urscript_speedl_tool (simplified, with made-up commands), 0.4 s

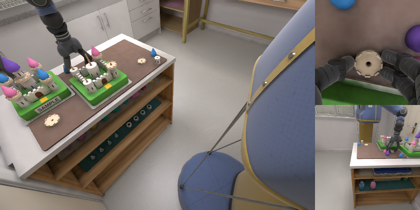R -445 475 634, 0 100 0, 54 0 84, 42, tips 0 -33 177, 15 32 178, -15 32 178. Camera 1305, -5 79 61, 100 6 0

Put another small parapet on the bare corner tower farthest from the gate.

speedl(in_tool([0.000, 0.000, 0.000, 0.00, 0.00, 0.00]), a=5)
rq_move(214)
set_thumb([0.000, 0.018, -0.005])
set_index([0.000, -0.013, -0.003])
set_middle([0.000, -0.011, -0.002])
